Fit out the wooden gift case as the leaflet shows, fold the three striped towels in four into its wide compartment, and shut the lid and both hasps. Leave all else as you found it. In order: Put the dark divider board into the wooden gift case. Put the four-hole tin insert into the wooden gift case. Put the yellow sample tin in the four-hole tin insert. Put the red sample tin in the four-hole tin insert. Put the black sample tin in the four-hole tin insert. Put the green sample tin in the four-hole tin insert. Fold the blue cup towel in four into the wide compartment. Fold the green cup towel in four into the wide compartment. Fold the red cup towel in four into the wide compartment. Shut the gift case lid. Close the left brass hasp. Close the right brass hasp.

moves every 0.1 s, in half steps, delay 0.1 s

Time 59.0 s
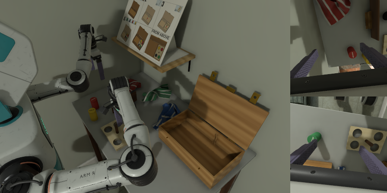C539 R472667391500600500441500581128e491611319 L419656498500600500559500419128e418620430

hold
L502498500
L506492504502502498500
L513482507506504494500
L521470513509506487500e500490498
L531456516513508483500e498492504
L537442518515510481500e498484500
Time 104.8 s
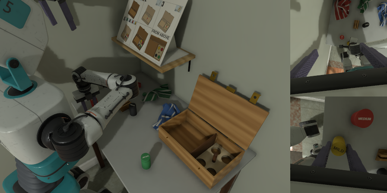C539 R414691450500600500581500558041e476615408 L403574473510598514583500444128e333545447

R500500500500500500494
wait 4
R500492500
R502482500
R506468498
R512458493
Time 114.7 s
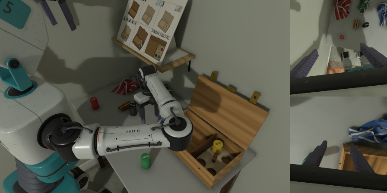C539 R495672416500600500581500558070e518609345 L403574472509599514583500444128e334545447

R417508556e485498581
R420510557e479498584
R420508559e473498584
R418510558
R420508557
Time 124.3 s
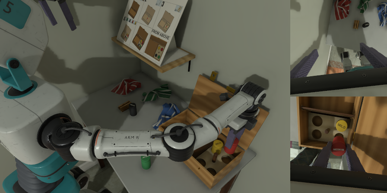C539 R581668374499600500581500559040e517608334 L403574473510598514583500444128e333545447

hold
hold
hold
hold
R500508500
R500518500
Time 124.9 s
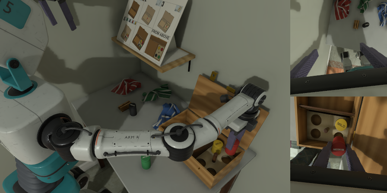C539 R581669374500600500581500559040e518609335 L403574473510598514583500444128e333545447

R498530500
R498540500
R500546500
R502544500
R500536500
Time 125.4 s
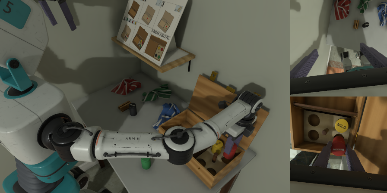C539 R581678374500600500581500559040e518612334 L403574472510598514583500444128e333545447

R500526500
R500520500
R500516500
R500516500500502500500
R500514500
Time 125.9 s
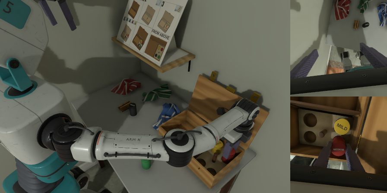C539 R581686374500600500581500559040e517615334 L403574473510598514583500444128e333545447

R500512502
R500512500
R500508500
R500504500
hold
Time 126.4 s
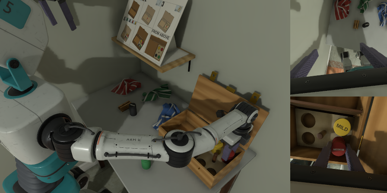C539 R581689374500600500581500558040e517616335 L403574473510598514583500444128e333545447

hold
R500504500500500500510
R500504500500500500509
hold
hold
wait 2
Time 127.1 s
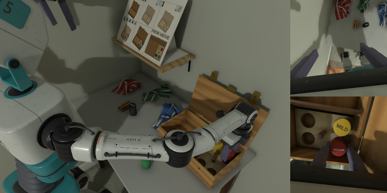C539 R581690374500600500581500558049e517616335 L403574473510598514583500444128e333545447

hold
hold
hold
R500492500
R500482500
R500468500
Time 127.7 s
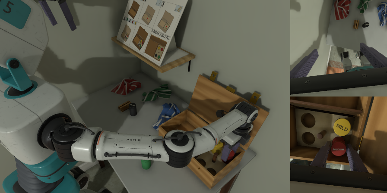C539 R581689374500600500581500558049e517616334 L403574473510598514583500444128e333545447

R498456500
R490450503
R478450507
R461458513
R445468520500498500521
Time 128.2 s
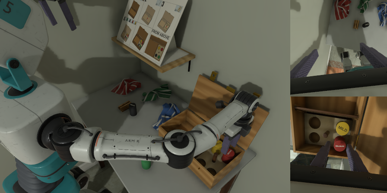C539 R578676375500600500581500558049e517612331 L403574472509599514583500444128e333545447

R432478527
R420486533500500502500
R416492540
R415496546
R413498550
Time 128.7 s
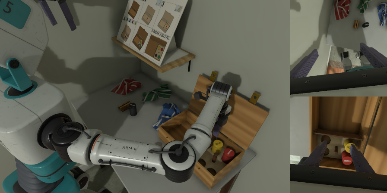C539 R558671383501600500581499559070e516611321 L403574472509599514583500444128e333545447

R411500552e504496506
R411502552e505496514
R411502552e507498520
R413502552e506500528
R413500554e508500534
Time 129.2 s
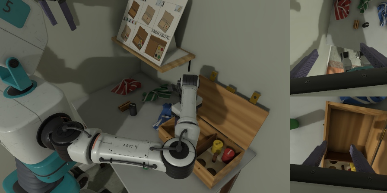C539 R533671397501600500581499559070e516611323 L403574473510598514583500444128e333544447

R413500552e507500540
R413500552e507500546
R415500554e508500554
R420502557e504500562
R424506563e503500570
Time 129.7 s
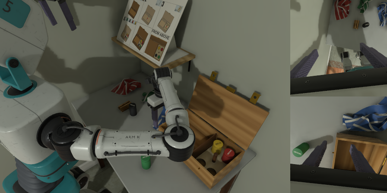C539 R509672412501600500581499559070e518611336 L403574472509598514583500444128e333544447

R428510567e499502578
R435512572e493504583
R441514578e486504587
R443516582e478504592
R441518580
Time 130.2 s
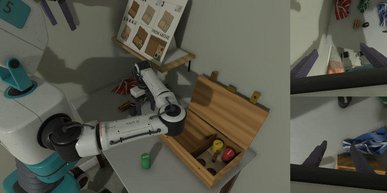C539 R490675432500600500581500559070e516611358 L403574472509598514583500444128e333545447

R441518580
R443516580
R449514572
R458512559
R471508542
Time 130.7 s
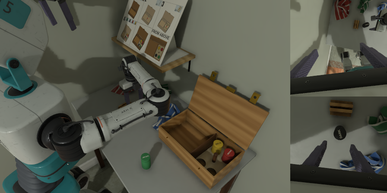C539 R475679452500600500581500559070e505613382 L403574473509598514583500444128e333545447

R482506527
R491502513
hold
hold
hold
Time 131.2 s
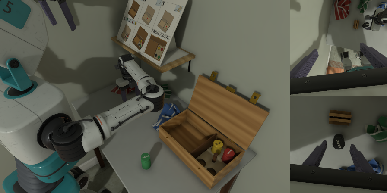C539 R471680457500600500581500559070e501614388 L403574472510598514583500444128e333545447

hold
R500506500
R500514500
R500526500
R500532500
R500536500
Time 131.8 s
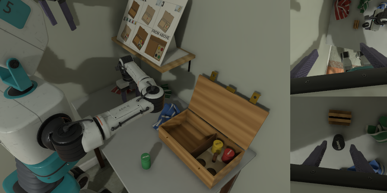C539 R471683457500600500581500559070e501615388 L403574472510598514583500444128e333545447

R500536500
R500526500
R500516500
R498508500
hold
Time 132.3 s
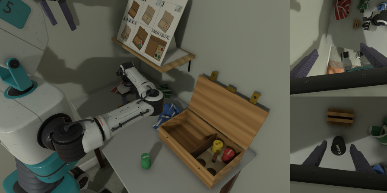C539 R471691457500600500581500559070e500619388 L403574473510598514583500444128e333545447

hold
hold
R502500500500500500494
hold
hold
R500500500500500500494
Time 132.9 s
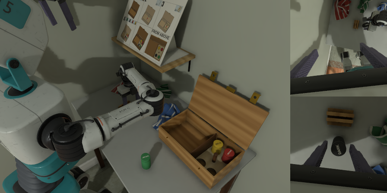C539 R471691457500600500581500559064e500619388 L403574473510598514583500444128e333545447

hold
R500500500500500500494
hold
R500500500500500500494
hold
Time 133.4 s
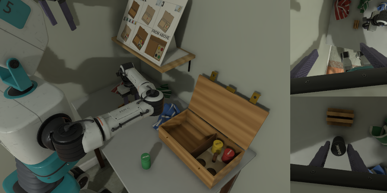C539 R471691457500600500581500559052e500619388 L403574473510598514583500444128e333545447

R500500500500500500494
hold
R500500500500500500494
hold
hold
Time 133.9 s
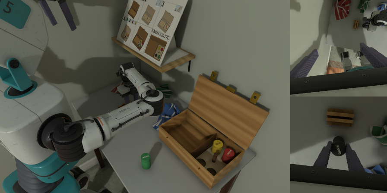C539 R471691457500600500581500559040e500619388 L403574473510598514583500444128e333545447

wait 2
R500492500
R500482500
R502468498
R504456494
R509444485
R517438477
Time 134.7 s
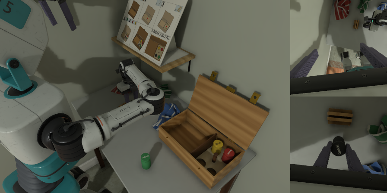C539 R472685457500600501581500559040e501616387 L403574473510599514583500444128e333545447

R526436464
R531438456
R537448449
R542458443
R550472435
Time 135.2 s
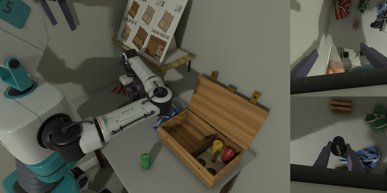C539 R479668447500600501581499559040e508609377 L403574473510599514583500444128e333545447

R555484428
R559494424
R559498422
R561500422
R561498422e510498413
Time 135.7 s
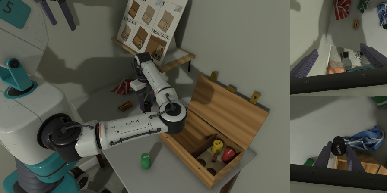C539 R495664427500600501581499559040e516608355 L403574473510599514583500444128e333545447

R563500424e504498416
R565500426498500500500e499498424
R567500427
R570500431
R572502431
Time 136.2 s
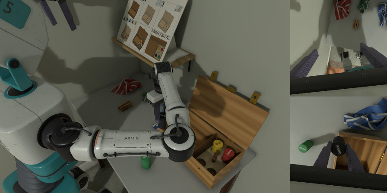C539 R513664406500600501581500559040e517609332 L403574473510599514583500444128e333545447

R574502431
R574502433
R572502433
R572502431
R572502433
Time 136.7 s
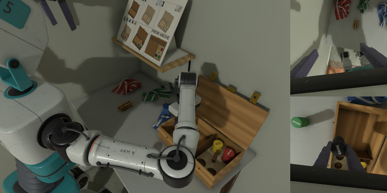C539 R533665387499600500581500559040e514610316 L403574473510598514583500444128e333545447

R566506440
R557510446
R544514461
R528516474
R513514487
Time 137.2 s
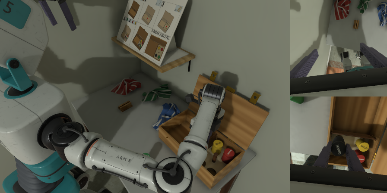C539 R550667372500600500581500559040e511611309 L403574472510598514583500444128e333545447

R504510496
R500506500
R500502500
hold
hold
R500508500
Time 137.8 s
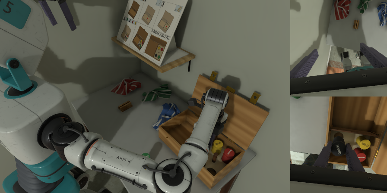C539 R552669370500600500581500559040e511611308 L403574473510598514583500444128e333545447

R500518500
R500530500
R500540500
R500546500
R500544500
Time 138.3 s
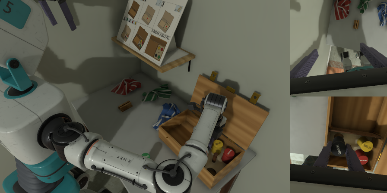C539 R552676370500600500581500559040e511612308 L403574473510598514583500444128e333545447

R500536500
R500526500
R500520500
R500518500
R500516500
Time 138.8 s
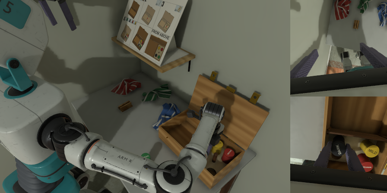C539 R552685370500600500581500559040e511613308 L403574473510598514583500444128e333545447

R500514500
R500512500
R500510500
R500508500
R500506500
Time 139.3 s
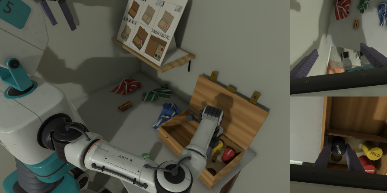C539 R552689370500600500581500559040e511613308 L403574473510598514583500444128e333545447

hold
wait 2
R500502500500500500510
R500502500500500500506
hold
hold
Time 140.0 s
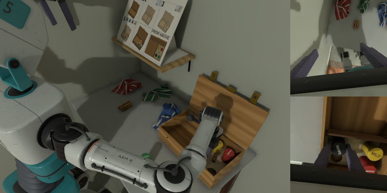C539 R552689370500600500581500559050e511614308 L403574472510598514583500444128e333545447

hold
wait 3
R500492500
R500484500
R500470500
R498460500
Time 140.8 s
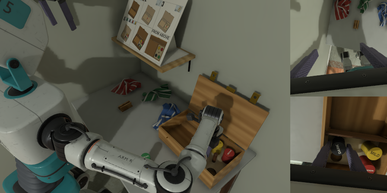C539 R552688370500600500581500559046e511613308 L403574473510598514583500444128e333545447

R492452501
R484450501
R468456502
R450464503500500502523
R434476502
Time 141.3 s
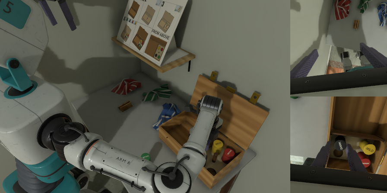C539 R548676371500600500581500559046e510612306 L403574473509599514583500444128e333545447

R424488503
R420498503
R418502505
R418504505
R418506505
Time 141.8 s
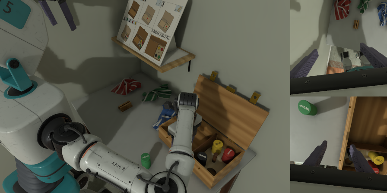C539 R527672371500600500581500559069e506611299 L403574472509599514583500444128e333545447

R418510505
R418514503
R420516501
R422520501
R432522500
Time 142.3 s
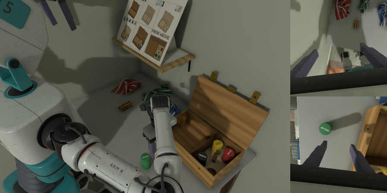C539 R505675372500600500581500559069e505610297 L403574473509599514583500444128e333545447

R442520502
R458514501
R474510500
R488504501
R496502500
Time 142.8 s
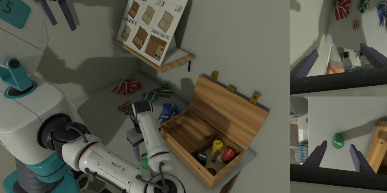C539 R491680372500600500581500559069e506611298 L403574473510599514583500444128e333545447

hold
hold
R500506500
R500514500
R502524500
R502530500
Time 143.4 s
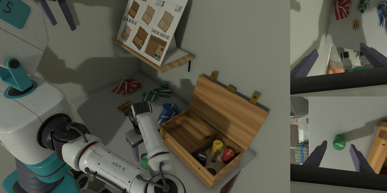C539 R490682372500600500581500559069e506611298 L403574473510598514583500444128e333545447

R502534500
R500534500
R500526500
R500516500
R500508500500500498500
